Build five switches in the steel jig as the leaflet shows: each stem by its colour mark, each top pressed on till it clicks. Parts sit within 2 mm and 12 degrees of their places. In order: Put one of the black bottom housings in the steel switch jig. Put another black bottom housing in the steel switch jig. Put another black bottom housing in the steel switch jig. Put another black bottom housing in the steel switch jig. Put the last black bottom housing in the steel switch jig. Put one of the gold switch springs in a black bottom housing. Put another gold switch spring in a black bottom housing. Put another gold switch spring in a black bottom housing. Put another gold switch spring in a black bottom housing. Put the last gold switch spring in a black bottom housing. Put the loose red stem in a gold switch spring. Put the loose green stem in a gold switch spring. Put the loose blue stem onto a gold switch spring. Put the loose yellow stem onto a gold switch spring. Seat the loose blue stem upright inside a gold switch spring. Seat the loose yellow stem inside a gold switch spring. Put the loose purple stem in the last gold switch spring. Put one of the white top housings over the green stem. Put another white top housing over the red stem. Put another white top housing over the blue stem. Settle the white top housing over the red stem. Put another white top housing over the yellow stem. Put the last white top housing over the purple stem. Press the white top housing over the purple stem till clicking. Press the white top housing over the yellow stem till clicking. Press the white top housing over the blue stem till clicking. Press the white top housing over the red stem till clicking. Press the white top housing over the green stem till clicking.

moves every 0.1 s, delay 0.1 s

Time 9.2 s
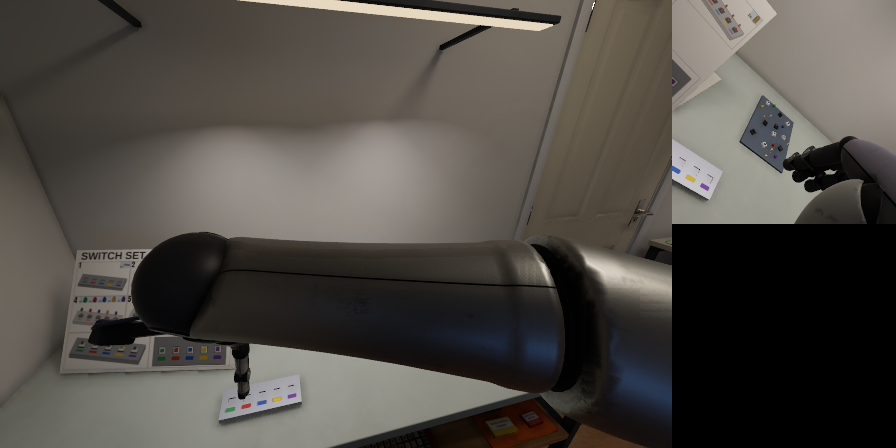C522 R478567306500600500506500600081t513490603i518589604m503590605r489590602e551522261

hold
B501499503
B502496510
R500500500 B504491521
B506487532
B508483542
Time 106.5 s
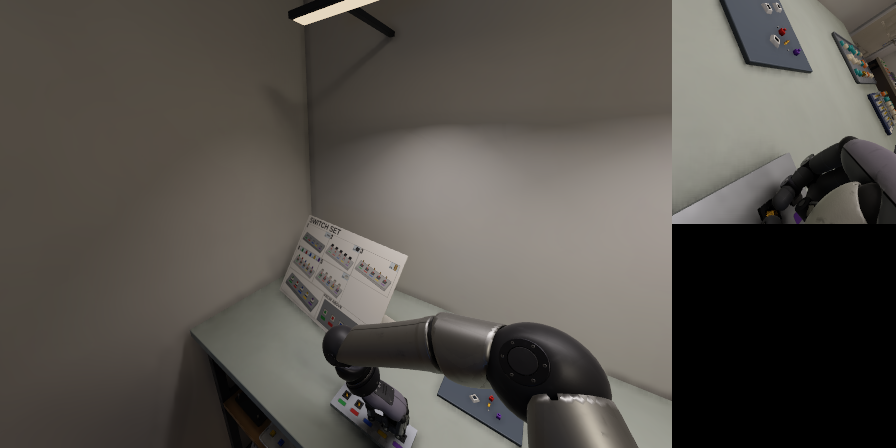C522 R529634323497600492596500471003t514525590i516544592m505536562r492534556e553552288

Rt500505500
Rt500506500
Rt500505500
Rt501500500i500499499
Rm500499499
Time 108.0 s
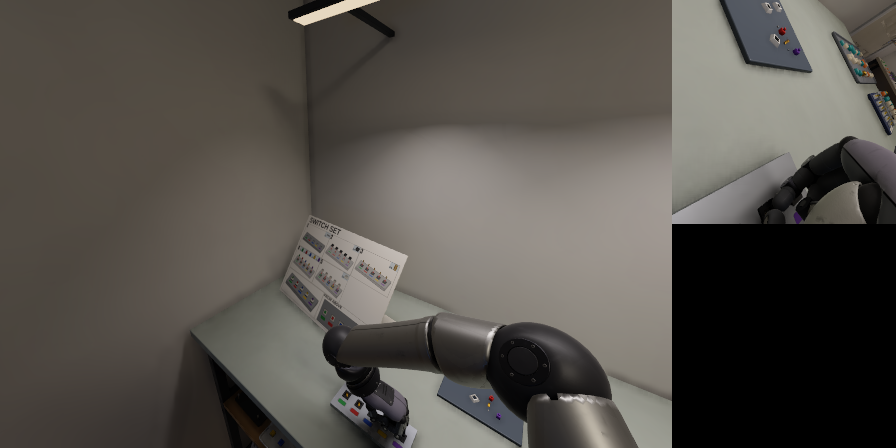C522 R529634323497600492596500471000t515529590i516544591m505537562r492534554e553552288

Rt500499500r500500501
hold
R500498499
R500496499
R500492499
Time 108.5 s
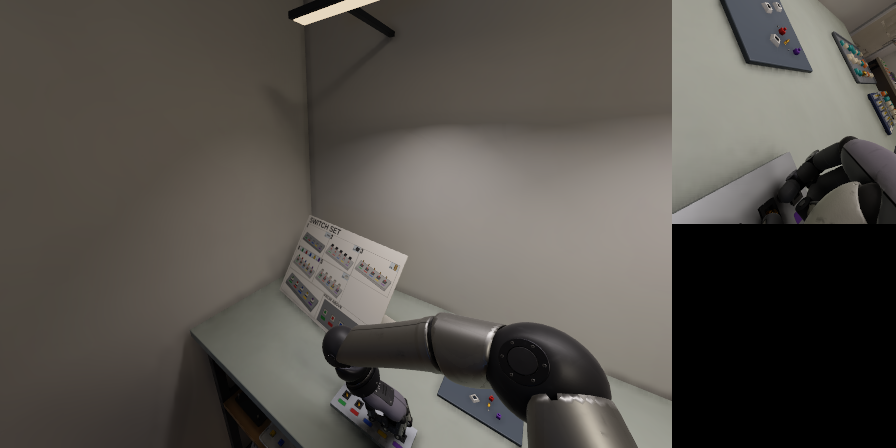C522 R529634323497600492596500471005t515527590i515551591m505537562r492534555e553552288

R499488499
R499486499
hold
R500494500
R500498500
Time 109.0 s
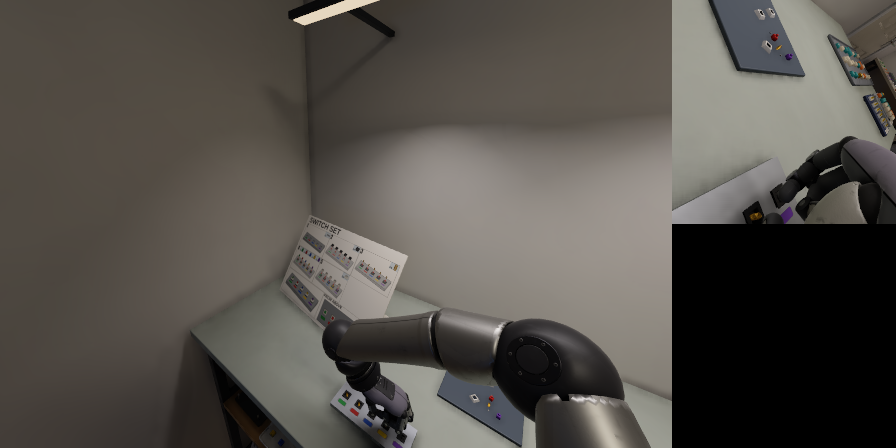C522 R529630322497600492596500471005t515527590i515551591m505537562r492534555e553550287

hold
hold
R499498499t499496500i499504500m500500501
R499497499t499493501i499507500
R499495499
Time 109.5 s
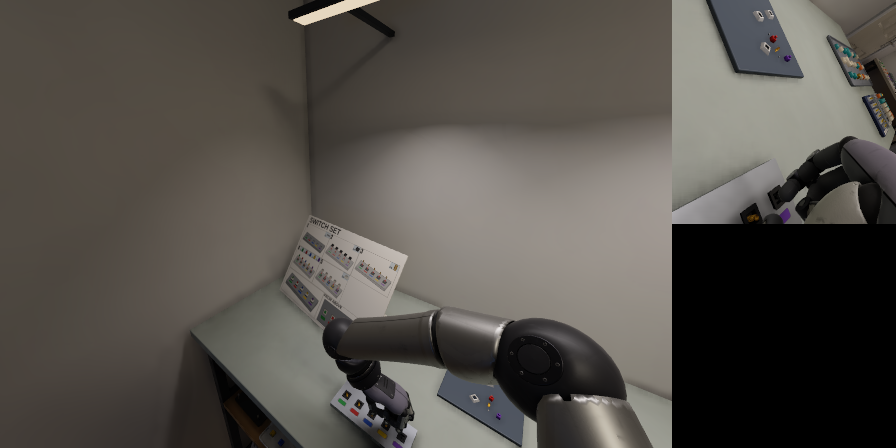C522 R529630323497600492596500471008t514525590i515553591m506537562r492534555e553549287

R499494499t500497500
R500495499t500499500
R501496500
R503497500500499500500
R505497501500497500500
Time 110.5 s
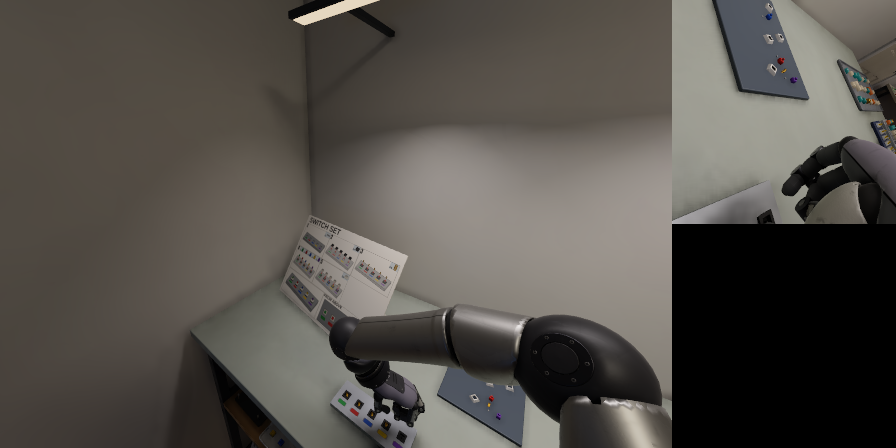C522 R534627324499600491599500486015t514520591i514558591m505537563r492534555e556546285

R522499503500477500500
R524499504500477500500e524494489
R526499504500476500500
R527499505501476500500
R526499504501476500500
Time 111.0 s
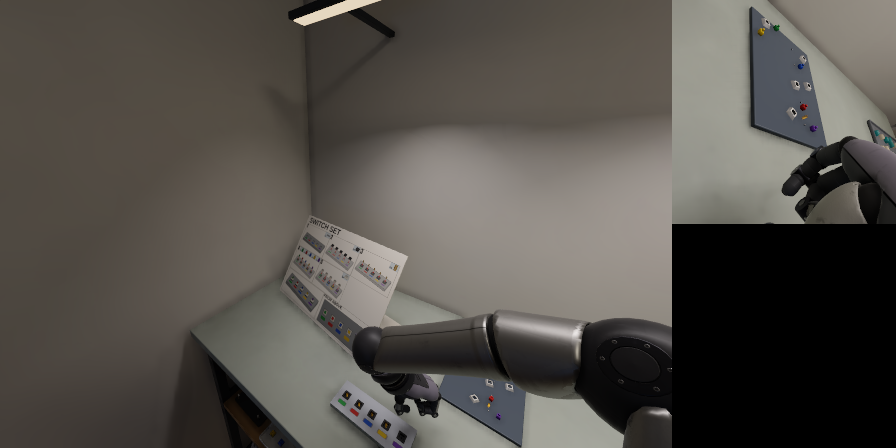C522 R544627326501600491598501521015t514520591i514558591m505537563r492534555e565543280

R526499504500476500500
R526499504500477499500e528499483
R527499505500477499500
R527499505500477500500
R526499505500476500500
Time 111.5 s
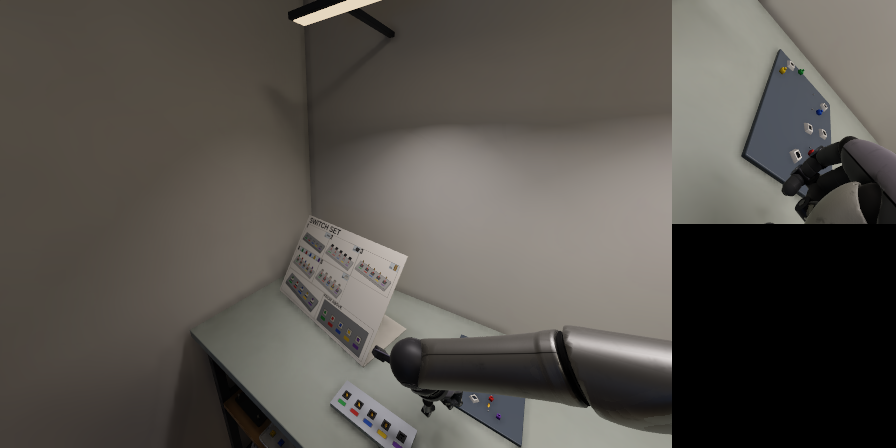C522 R556627328505600492584500554015t514520591i514558591m505537563r492534555e576542273

R526500504500476500500
R526500504501476500500
R526499504501477500500
R526499504501477500500
R526500504500477499500e528513474
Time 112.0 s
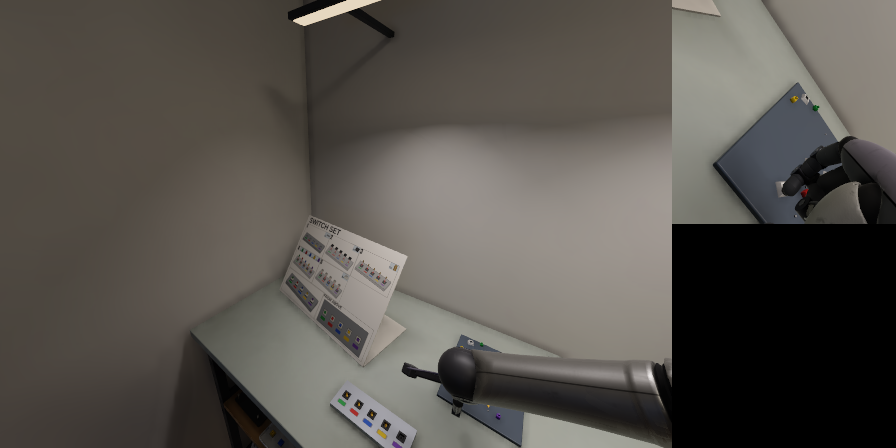C522 R568627331506600495560500580015t514520591i514558591m505537563r492534555e589543263

R525501505500477499500
R525501505500478500500
R523501504500481500500
R521502503501485500500
R518503503500490500500
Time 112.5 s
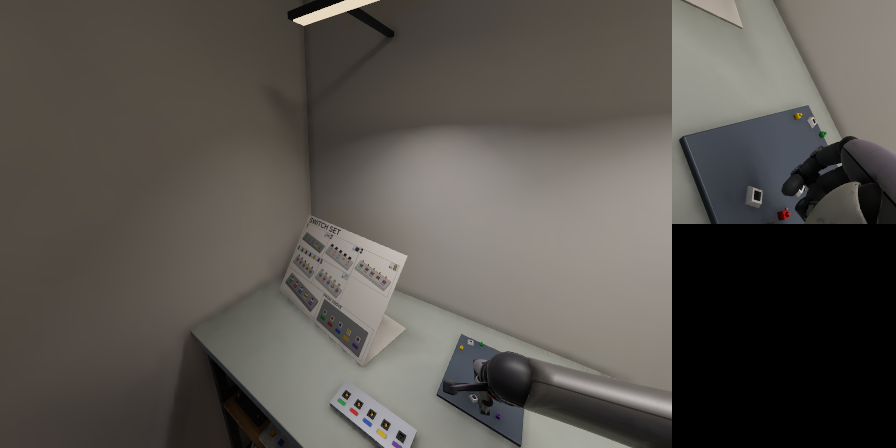C522 R579628333508600497531500595015t514520591i514558591m505537563r492534555e599549253

R515503503500494500500
R511504502
R507505501
R504504500
R502503500
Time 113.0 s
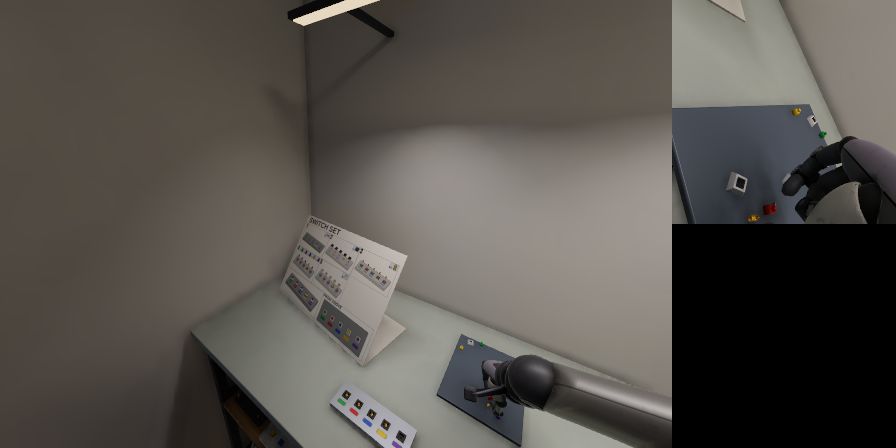C522 R585630334508600498524500597015t514520591i514558591m505537563r492534555e603551250

hold
hold
hold
R499503500t501504500i501496500
R499508500t501505500i501495500
R499510500
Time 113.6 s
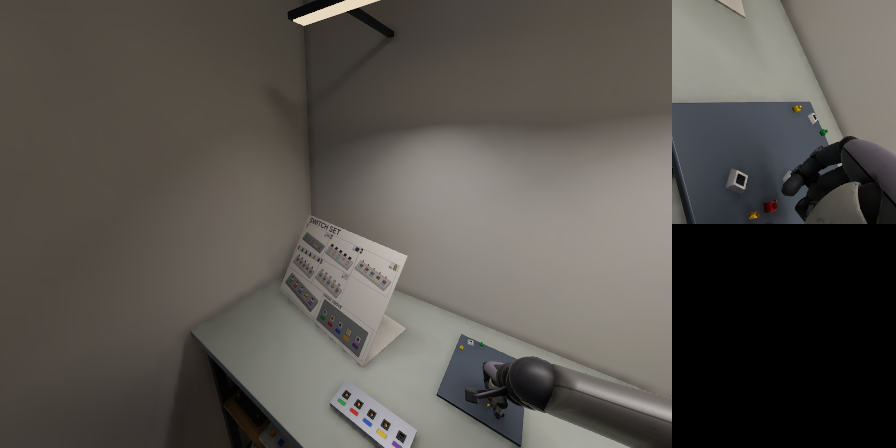C522 R585631334508600498524500597014t514521591i514558591m505537563r492534555e603552251

R499510500i500495501
R499507500i500495501
R499505500t500501500i500495500
Rt500502500i501494500
Rt500503500i501494500
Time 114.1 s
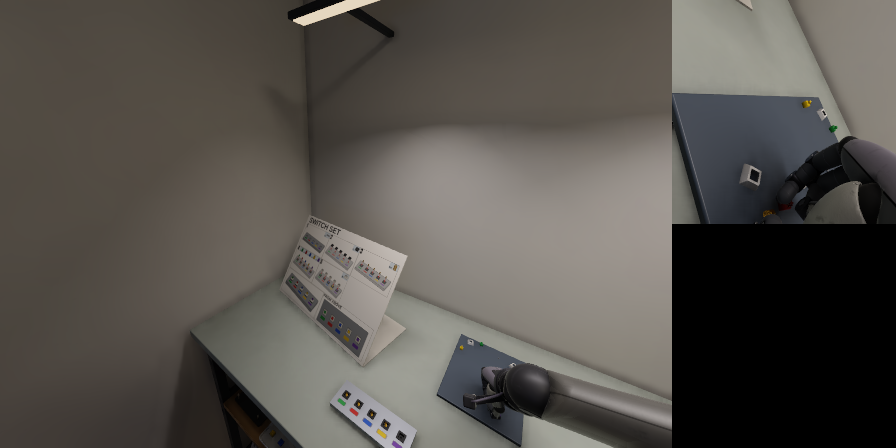C522 R585635334508600498524500597005t515526591i515550592m506537563r492534555e603553252

Rt500503500i501495500
Rt500504500i501496499
Rt500504500i500497499
Rt500504499
Rt500500499
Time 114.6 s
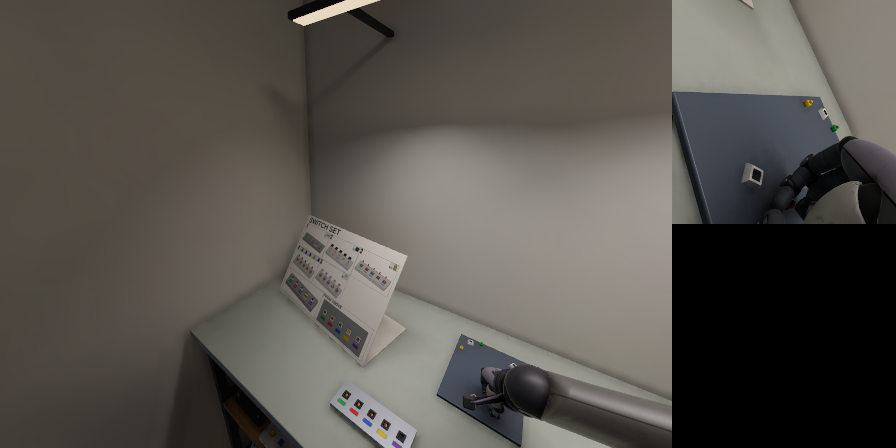C522 R585635334508600498524500597000t515530591i516543592m506537563r492534555e603553252

Rm500500499
R499498499r500500499
R499497499m500500498
R499494500t500502500
R499491500
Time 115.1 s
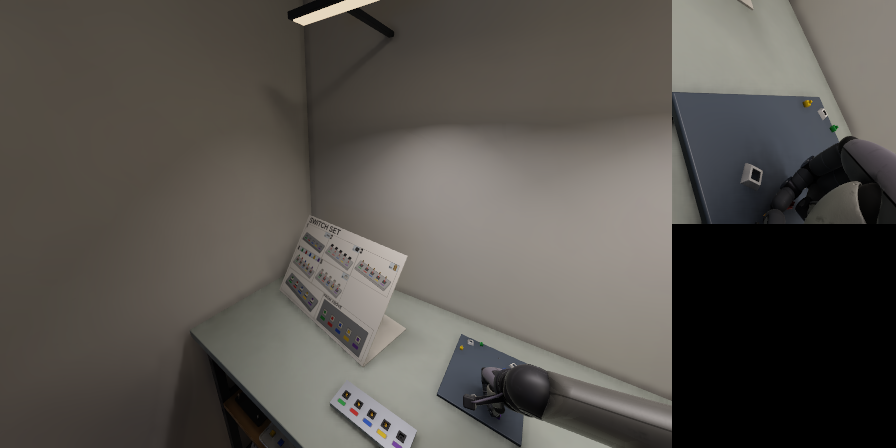C522 R585635334508600498524500597000t515529590i516543592m506537562r492534554e603553252

R495486499500501499500
R487483496500502499500t500501499
R474483492500504500500
R461486488500508500500e490487507
R449491485500511500500e483485516
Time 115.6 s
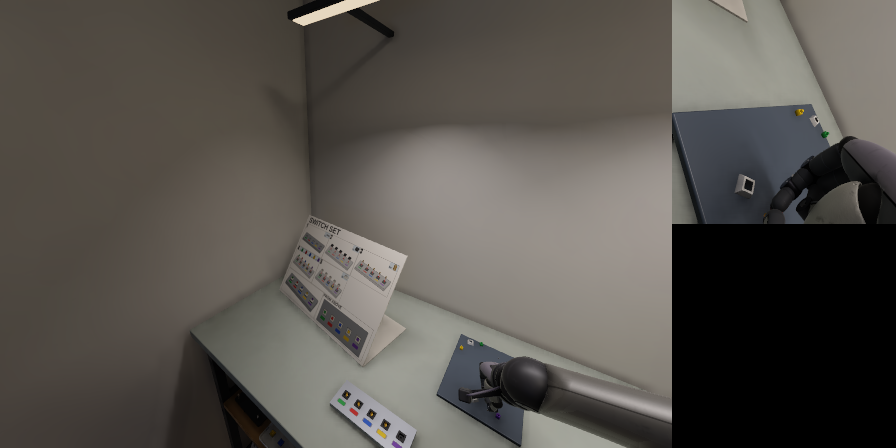C522 R581629333508600498526500597000t514530591i516543592m506537561r492534554e601550251

R443495483500513500500e476483524
R439498483500513500500e469482529
R438499482500514500500e464483532
R439500482500514500500e460485534
R441502482500514500500e456488533
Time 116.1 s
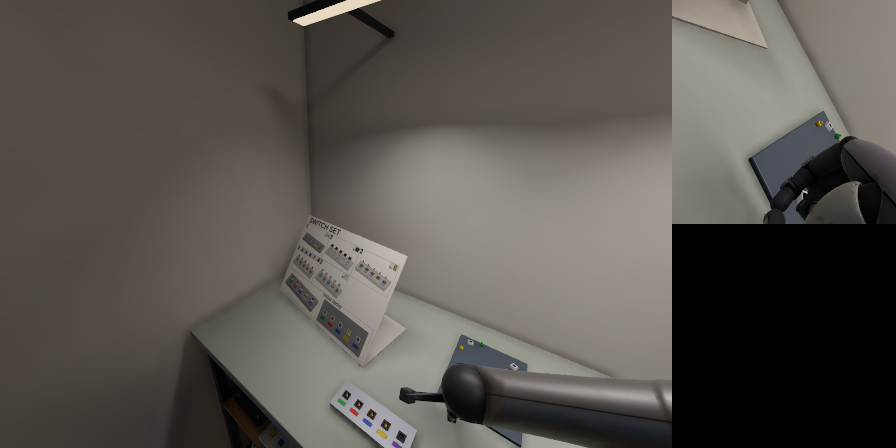C522 R558627326508600496543500590000t514530590i516543592m506537561r492534554e590543261

R447504484500512500500e458492530
R456507487500510500500t500501500
R470509491500507501500
R483511495
R493509498
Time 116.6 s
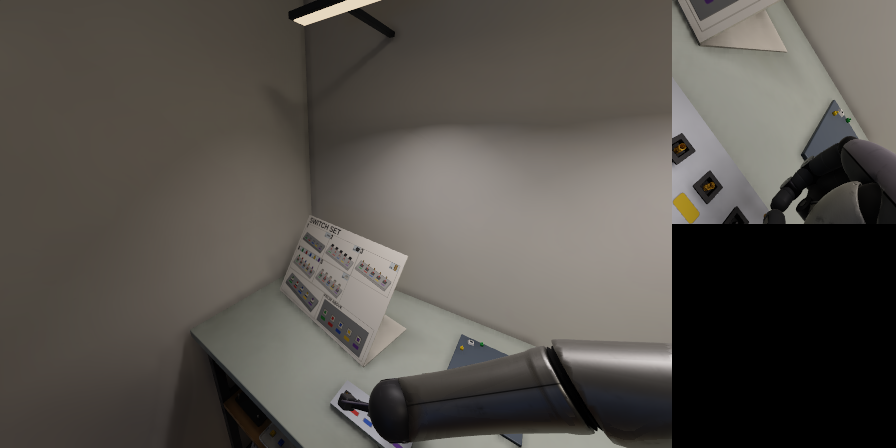C522 R537629319507600495558500581000t514530591i516543592m506537561r492534554e574540273

R498505499
hold
hold
hold
R499501500
R499503500
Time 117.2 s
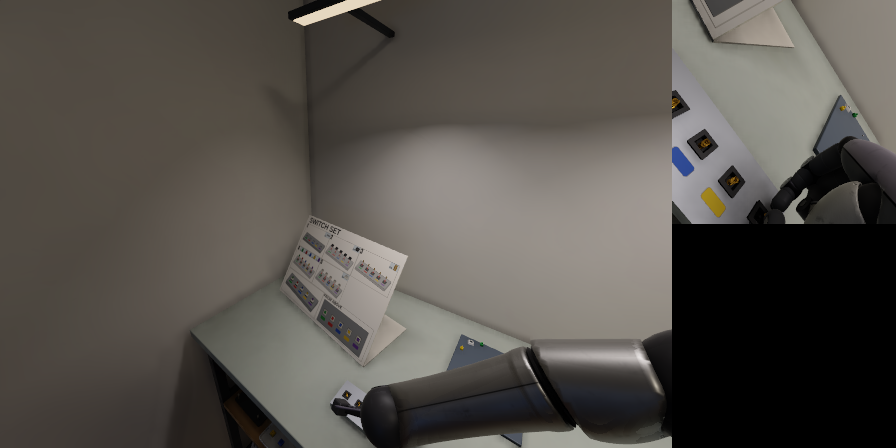C522 R536632319506600495559500581000t514530591i516543592m506537561r492534554e572541275

R499504500
R499503500
R499503500
hold
hold
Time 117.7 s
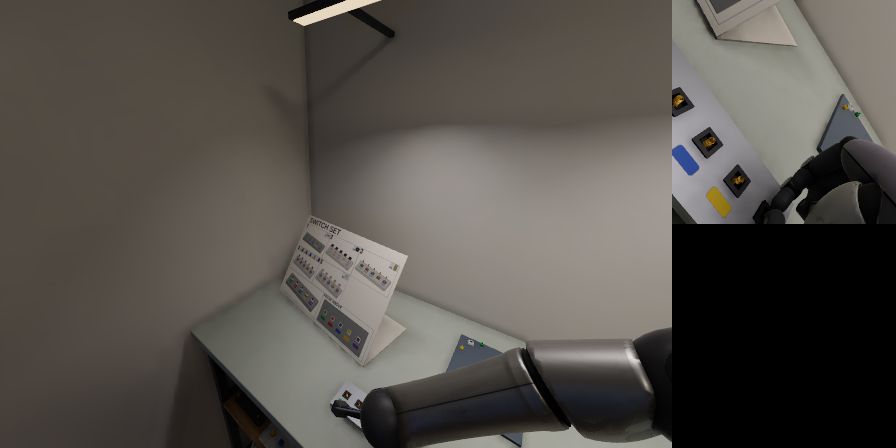C522 R536633319506600495559500581000t514530591i516543592m506537561r492534554e571541276

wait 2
R499500499499500499500
R499499499t499500500i500499500
R499495499t500498500i500502500
R501490500501500500500t500497500i499503500
R508486502501501501500t501493500i499510500
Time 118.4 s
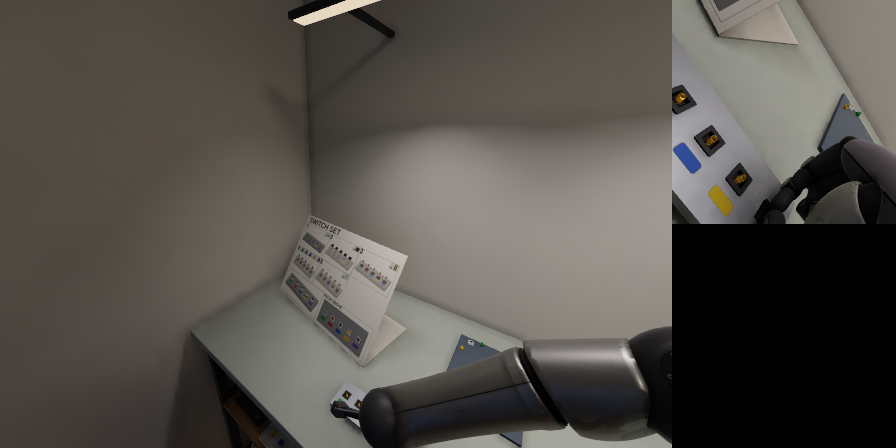C522 R536633319507600494559500581000t514529591i516543592m506537561r492534554e571541276

R517484505501503501500t499489501i498515500m500500501r500500501
R532486510502506502500t500493501e526500483
R544490514503508502500t500497500e532505481
R553494516504510503500t500500499m500500501e535509479
R558497517504511503500e533511479
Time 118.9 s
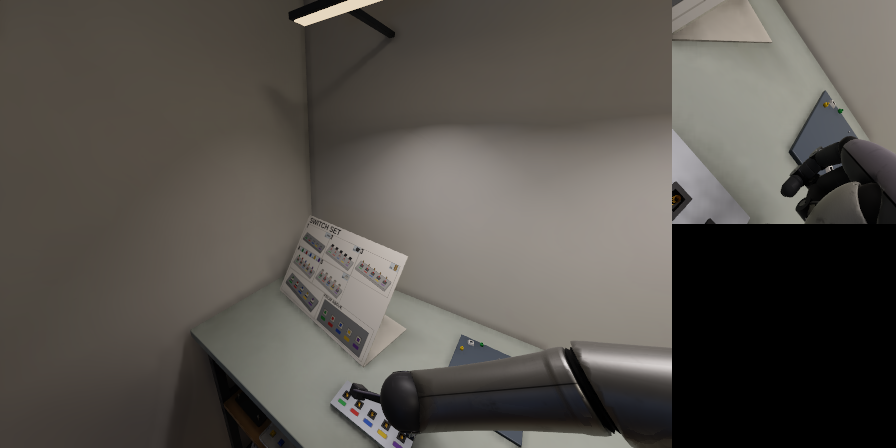C522 R545628322505600496564500577015t514520592i514558592m506537562r492534555e579540270

R559498518504511503500e531512480
R559499518504511503500e528513481
R559500518504511503500e524514484
R558502518504511503500e521515486
R553504516503510503500e516515491
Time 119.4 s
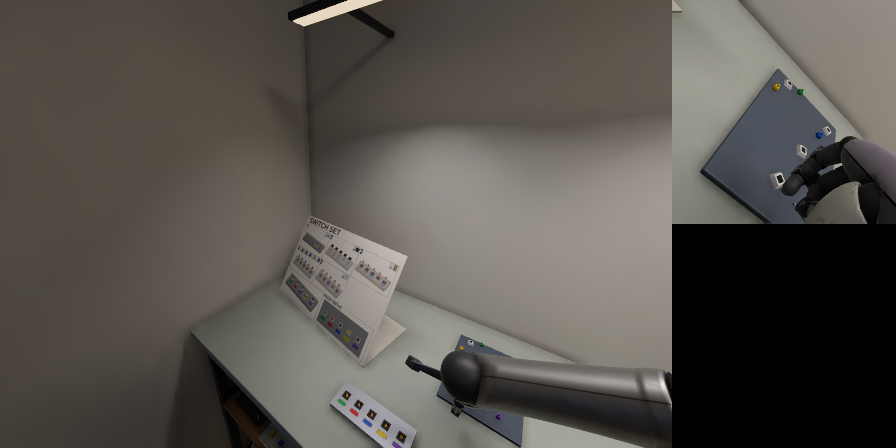C522 R570627331499600501575500566015t514520591i514559592m506537562r492534555e592546262

R545507514502508502500e512514495
R531509509
R518509506501502500500
R508506502
hold
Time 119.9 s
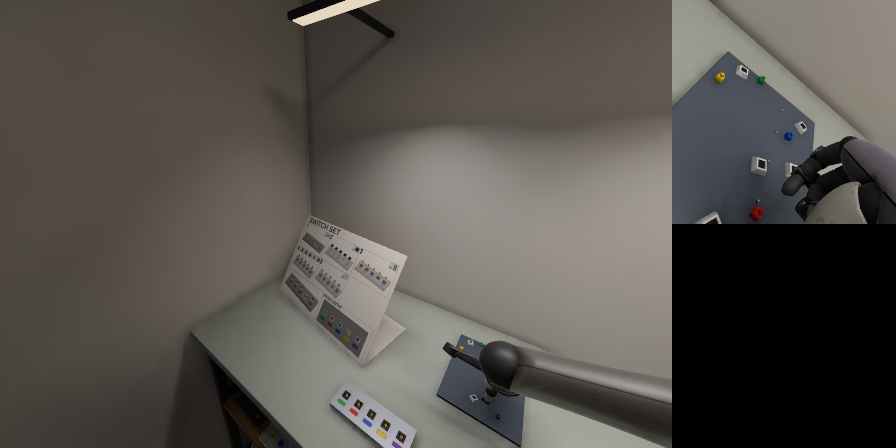C522 R588630337496600504582501558015t514520591i514559592m506537562r492534555e597551259

hold
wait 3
R498499500
hold
R498499500
hold
